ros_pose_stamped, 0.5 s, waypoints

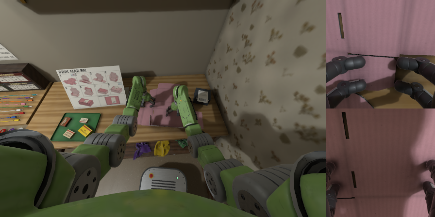R 546 -66 14, 1 0 -100, 0 100 0, 126, tips 18 -75 146, 18 75 146, -18 74 146, -18 -74 147. L 615 168 6, 1 -10 -99, 0 99 -10, 39, tips 18 28 131, 18 -28 130, -18 -28 130, -18 28 130. Base. Camera 97 5 775, 54 4 -84, 7 -100 0
right_pose: {position: {x: 0.5458, y: -0.0657, z: 0.0143}, orientation: {x: 0.000, y: 1.000, z: -0.001, w: 0.005}}
right_gripper: {position: 0.1261}
right_thumb: {thumb_x: 0.0185, thumb_y: -0.0745, thumb_z: 0.1463}
right_index: {index_x: 0.0184, index_y: 0.0747, index_z: 0.1461}
right_middle: {middle_x: -0.0184, middle_y: 0.0744, middle_z: 0.1465}
right_ring: {ring_x: -0.0184, ring_y: -0.0741, ring_z: 0.1465}
left_pose: {position: {x: 0.6154, y: 0.1678, z: 0.0057}, orientation: {x: 0.000, y: 0.999, z: -0.051, w: 0.004}}
left_gripper: {position: 0.0394}
left_thumb: {thumb_x: 0.0184, thumb_y: 0.0279, thumb_z: 0.1308}
left_index: {index_x: 0.0184, index_y: -0.0275, index_z: 0.1303}
left_middle: {middle_x: -0.0184, middle_y: -0.0277, middle_z: 0.1303}
left_ring: {ring_x: -0.0184, ring_y: 0.0277, ring_z: 0.1302}
base: {forward: 0.0000, left: 0.0000, turn_left: 0.000}

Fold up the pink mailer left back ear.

right_pose: {position: {x: 0.5427, y: -0.0666, z: -0.0025}, orientation: {x: -0.001, y: 1.000, z: -0.001, w: 0.002}}
right_gripper: {position: 0.1184}
right_thumb: {thumb_x: 0.0175, thumb_y: -0.0665, thumb_z: 0.1493}
right_index: {index_x: 0.0184, index_y: 0.0688, index_z: 0.1491}
right_middle: {middle_x: -0.0184, middle_y: 0.0724, middle_z: 0.1475}
right_ring: {ring_x: -0.0184, ring_y: -0.0684, ring_z: 0.1486}
left_pose: {position: {x: 0.6205, y: 0.1539, z: -0.0028}, orientation: {x: 0.003, y: 0.997, z: -0.082, w: -0.004}}
left_gripper: {position: 0.0295}
left_thumb: {thumb_x: 0.0184, thumb_y: 0.0273, thumb_z: 0.1309}
left_index: {index_x: 0.0184, index_y: -0.0276, index_z: 0.1302}
left_middle: {middle_x: -0.0184, middle_y: -0.0276, middle_z: 0.1302}
left_ring: {ring_x: -0.0184, ring_y: 0.0278, ring_z: 0.1301}
base: {forward: 0.0000, left: 0.0001, turn_left: 0.001}
